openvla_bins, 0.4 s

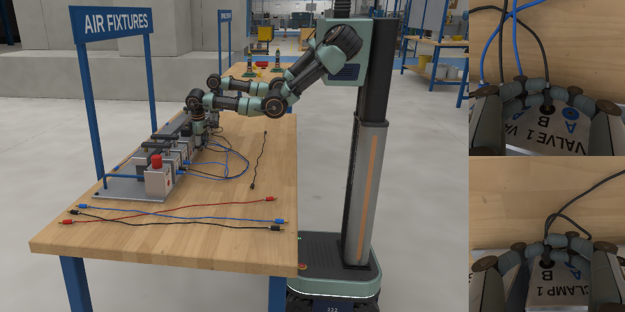R -94 -146 1874, 2 93 37, -14 36 -92, 4, tips 0 -12 130, 12 8 131, -12 10 131. L -139 -35 1596, 6 82 57, -18 57 -80, 5, tips 0 12 130, 12 -9 131, -12 -10 131. Base. Camera 584, -1 -93 -37

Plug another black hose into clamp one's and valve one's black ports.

112 126 129 128 128 128 0 128 128 128 128 127 128 128 127 128 112 126 129 128 128 128 0 128 128 129 128 130 126 128 127 130 127 128 128
